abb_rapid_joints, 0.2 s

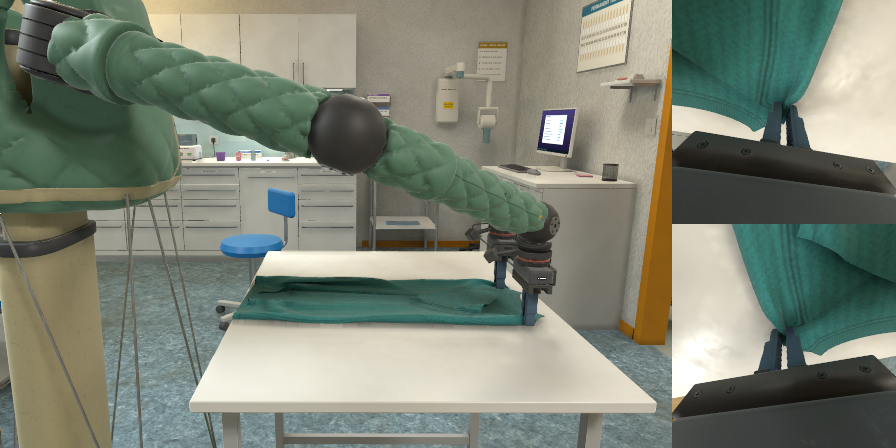R joints 74 22 -99 57 86 -69 40, 971 -163 816, 0 0 -100, 4 100 0, 9. L joints 75 14 -101 51 88 -68 36, 984 75 816, 0 -1 -100, 4 100 -1, 9. Torso joints 807. Base. Camera 561 -1174 1228, 0 98 -20, 100 0 0
T_ROB_R: MoveAbsJ [74.5,22.3,-99.4,57.2,85.5,-68.9,39.5], vmax, fine, tool0;
T_ROB_R: g_MoveTo 8.6;
T_ROB_L: MoveAbsJ [74.9,14.1,-100.9,50.8,87.5,-68.5,36.2], vmax, fine, tool0;
T_ROB_L: g_MoveTo 8.6;
Set_torso [806.8];
Set_base [0.0,0.0,0.0];

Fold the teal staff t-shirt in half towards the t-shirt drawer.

T_ROB_R: MoveAbsJ [74.3,21.8,-99.5,56.6,85.4,-69.0,39.4], vmax, fine, tool0;
T_ROB_R: g_MoveTo 5.7;
T_ROB_L: MoveAbsJ [74.8,13.7,-101.1,50.1,87.4,-68.8,36.1], vmax, fine, tool0;
T_ROB_L: g_MoveTo 5.7;
Set_base [0.0,0.1,0.0];
